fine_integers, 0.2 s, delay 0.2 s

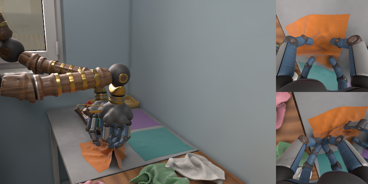R 432 -333 867, -2 9 -100, 92 40 1, 8, tips 0 -14 177, 13 -1 176, -1 13 176, -14 0 176. L 473 -206 811, -14 -35 -93, -45 86 -25, 78, tips 0 49 179, 49 0 179, 0 -49 178, -50 -1 178. Base. Camera -47 -1023 1341, 63 72 -30, 76 -65 3
43223,-33346,86656,-16778,-25735,-925,785,0,-1431,17713,1328,-67,17614,-69,1315,17648,-1351,30,17599,47306,-20564,81114,6332,-28175,4587,7850,0,4883,17856,4933,10,17881,-15,-4926,17839,-4969,-75,17837,0,0,0

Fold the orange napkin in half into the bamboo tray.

43217,-33352,86651,-16779,-25735,-927,533,0,-1418,17671,1172,-39,17524,-24,1205,17603,-1161,-3,17504,47202,-20428,80768,6305,-28424,4528,7006,0,4492,17769,4318,11,17732,-15,-4331,17766,-4395,-1,17743,-8,5,-1
